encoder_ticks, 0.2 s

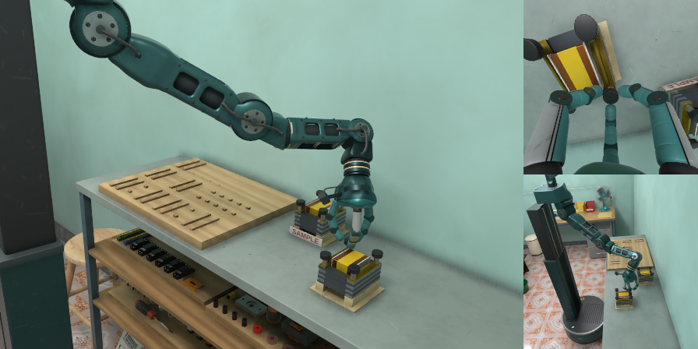R joints 25 53 34 -39 -97 -76, 537 -285 107, 0 0 -100, 63 77 0, 29, tips 0 -23 152, 20 11 152, -20 11 153. Torso joints 784. Base. Camera -315 -943 665, 61 71 -36, 77 -64 5
2328,2645,2434,1608,950,1180,29,0,-23,152,20,11,152,-20,11,153,784,0,0,2048

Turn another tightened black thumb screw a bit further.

2328,2640,2463,1606,931,1165,32,0,-25,152,21,12,152,-21,12,153,784,0,0,2048
